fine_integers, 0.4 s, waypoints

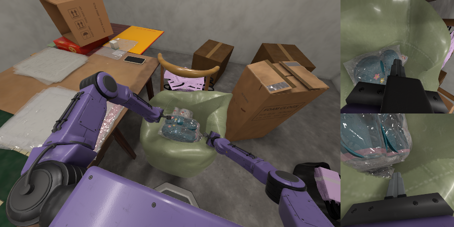R 609 -91 469, 61 41 -68, 78 -13 62, 0. L 604 259 567, 59 0 -81, 80 -13 59, 0. Camera 119 24 1320, 56 19 -81, 32 -95 0
60922,-9126,46911,19193,19574,11766,0,60357,25934,56652,19875,17489,6484,0

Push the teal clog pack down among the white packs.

62129,-7484,45339,18221,19981,11371,10,60796,27474,51066,18990,17959,6759,0
